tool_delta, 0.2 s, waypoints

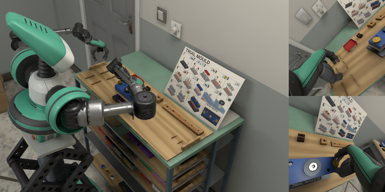R -39 1000 1314, 0 100 1, 100 -1 4, 16, tips 8 31 123, 25 61 125, 7 62 125, -10 43 55, -22 42 50. L -256 934 1586, 0 100 0, -89 0 -45, 39, tips 15 -20 124, 23 -73 125, 6 -73 125, -10 -40 66, -22 -39 59. Base. Camera 1121, 0 61 79, 100 0 0

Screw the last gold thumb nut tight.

R500500498500500521486t515532486i497486495m499486494r500500500l500500500 L500501500500500500501t500500500i500500500m500500500r500500500l500500500 B500500500
